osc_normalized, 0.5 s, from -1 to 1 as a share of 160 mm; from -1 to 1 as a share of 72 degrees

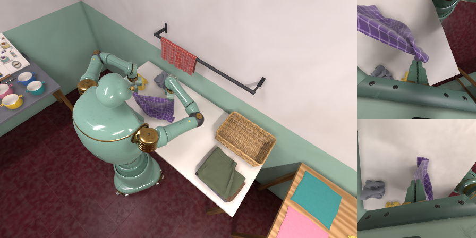R 450 -58 255, 6 4 -100, -84 -54 -8, 2. L 326 176 280, 1 0 -100, -71 71 -1, 2. Base. Camera -155 -552 1288, 43 29 -86, 64 -77 6

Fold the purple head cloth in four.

[0.007, -0.087, 0.181, 0.007, -0.006, -0.020, 0.94, 0.013, -0.032, 0.135, 0.003, -0.009, 0.165, 1.00, 0.000, 0.000, 0.000]
